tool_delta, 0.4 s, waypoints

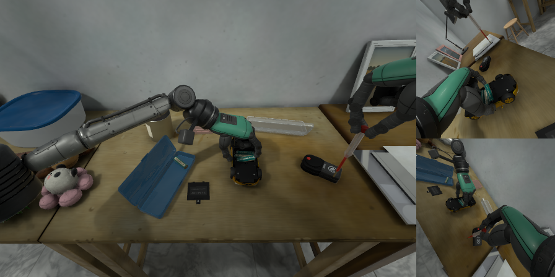R 257 194 237, 1 100 2, -46 -1 89, 3, tips 15 39 124, 24 56 126, 6 56 125, -10 43 56, -22 42 51. L 85 363 336, 26 97 0, -96 26 6, 37, tips 15 -11 125, 15 -82 125, 6 -44 74, -10 -40 66, -21 -39 59. Base. Head 5 25. Camera 419, -2 67 75, 100 2 0

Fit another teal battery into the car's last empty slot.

R500500500500500500497t501511496i499493498m500496498r500500500l501499501 L500502500500500500483t501492499i501510499m500500497r500500497l500500497 B500500500 E499500
